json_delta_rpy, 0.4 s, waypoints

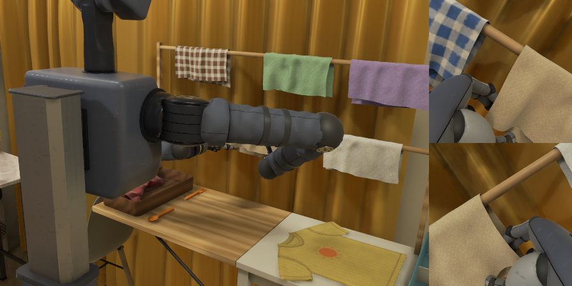R 659 -251 245, 75 62 -25, 67 -71 23, 27, tips 15 26 125, 24 68 125, 6 69 125, -10 40 66, -22 39 60. L 678 -61 235, 58 -77 -25, -81 -54 -23, 27, tips 15 -26 125, 23 -68 125, 6 -68 125, -10 -40 66, -21 -39 60. Base. Camera -715 -689 680, 86 43 -28, 46 -89 4

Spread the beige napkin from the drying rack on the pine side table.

{"right": {"position": {"x": -0.9, "y": -4.7, "z": -3.1}, "grip": 0.16, "thumb": {"thumb_x": 0.0, "thumb_y": 6.6, "thumb_z": 0.0}, "index": {"index_x": 0.0, "index_y": -5.0, "index_z": 0.0}, "middle": {"middle_x": 0.0, "middle_y": -5.0, "middle_z": 0.0}, "ring": {"ring_x": 0.0, "ring_y": 0.0, "ring_z": 0.1}, "little": {"little_x": 0.2, "little_y": 0.0, "little_z": 0.1}}, "left": {"position": {"x": 1.4, "y": 4.9, "z": -0.9}, "rotation": {"roll": -0.3, "pitch": 0.3, "yaw": 0.1}, "grip": 0.14, "thumb": {"thumb_x": 0.1, "thumb_y": -6.3, "thumb_z": 0.0}, "index": {"index_x": 0.0, "index_y": 7.3, "index_z": 0.0}, "middle": {"middle_x": 0.0, "middle_y": 7.3, "middle_z": 0.0}, "ring": {"ring_x": -0.1, "ring_y": -0.1, "ring_z": 0.4}, "little": {"little_x": 0.4, "little_y": -0.3, "little_z": -0.5}}}
